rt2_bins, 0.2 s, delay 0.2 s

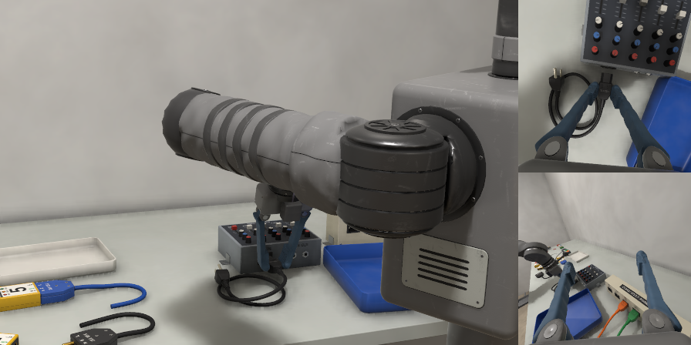R 405 -527 1138, 91 42 -7, 41 -91 -2, 124. L 541 -179 883, 25 -14 -96, -48 -88 0, 24. Camera -427 1001 1446, 63 -73 -25, -76 -66 2

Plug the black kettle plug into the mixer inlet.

0 128 128 128 128 128 128 0 131 126 128 128 128 128 255
